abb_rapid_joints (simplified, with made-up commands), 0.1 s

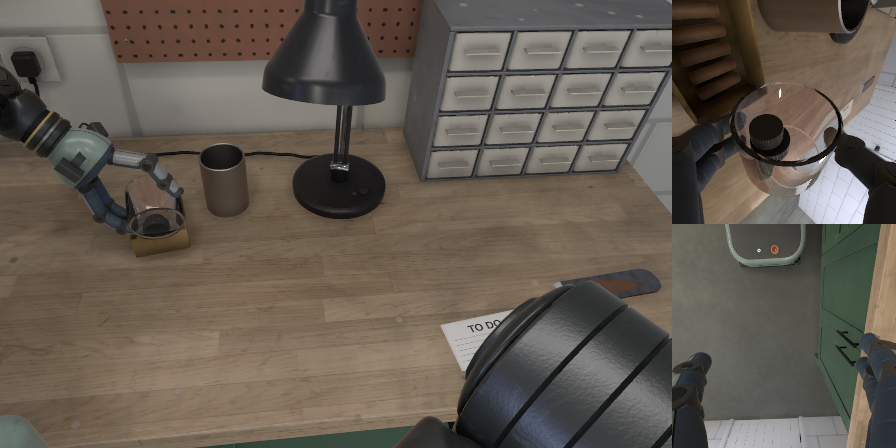R joints -32 113 122 0 -113 -58, 474 95 1161, 0 0 -100, 0 100 0, 126, tips 0 -75 146, 12 74 147, -12 74 147. L joints 91 89 71 45 -99 87, 214 623 1015, 70 -16 -69, 70 -2 72, 71, tips 0 46 146, 12 -42 146, -12 -44 146. Torso joints 686. Camera 387 38 1547, 11 70 -70, 99 -12 4
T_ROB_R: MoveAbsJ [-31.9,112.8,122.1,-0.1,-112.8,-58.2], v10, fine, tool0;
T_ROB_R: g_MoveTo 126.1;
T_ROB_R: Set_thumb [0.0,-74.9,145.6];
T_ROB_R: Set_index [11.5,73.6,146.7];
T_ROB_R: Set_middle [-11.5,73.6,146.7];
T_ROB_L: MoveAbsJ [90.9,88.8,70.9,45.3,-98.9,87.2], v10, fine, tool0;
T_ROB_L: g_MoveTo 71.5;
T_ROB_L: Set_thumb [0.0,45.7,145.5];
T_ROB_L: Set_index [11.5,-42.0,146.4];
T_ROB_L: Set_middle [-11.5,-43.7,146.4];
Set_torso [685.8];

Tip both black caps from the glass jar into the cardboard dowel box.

T_ROB_L: MoveAbsJ [91.3,87.2,93.9,47.5,-101.9,96.3], v1000, fine, tool0;
T_ROB_L: g_MoveTo 56.7;
T_ROB_L: Set_thumb [0.0,31.9,144.6];
T_ROB_L: Set_index [11.5,-30.8,145.6];
T_ROB_L: Set_middle [-11.5,-31.4,145.6];
